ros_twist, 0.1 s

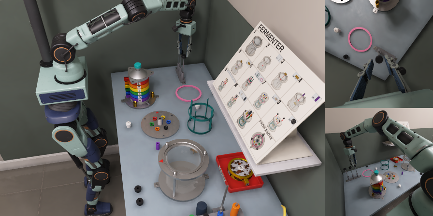R 646 194 201, -1 -1 -100, -70 71 0, 41. Base. Camera 235 -1204 1065, 15 73 -67, 98 -20 0

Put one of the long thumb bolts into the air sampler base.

twist: {linear: {x: 0.002, y: 0.007, z: -0.051}, angular: {x: -0.01, y: 0.02, z: -0.01}}
gripper: {position: 0.001}
cmd_vel: {linear: {x: 0.000, y: 0.000}, angular: {z: 0.00}}
